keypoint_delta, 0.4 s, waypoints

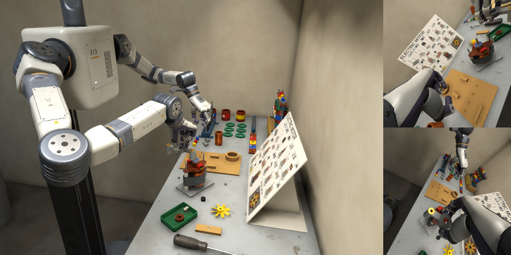R -44 439 841, 0 100 0, 44 0 90, 33, tips 15 22 124, 24 71 125, 6 69 125, -10 42 56, -22 42 51. L 36 466 1119, 0 100 0, -73 0 69, 10, tips 17 -29 106, 17 -65 108, 6 -44 74, -10 -40 66, -22 -39 60. Base. Camera 644, 0 39 92, 100 1 0

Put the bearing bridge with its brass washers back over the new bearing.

R512499509516501512482500493t502521495i498488497m501490496r500500500l501500500 L500500500497500504503500497t500499500i500500500m500500500l500500500 B500500500
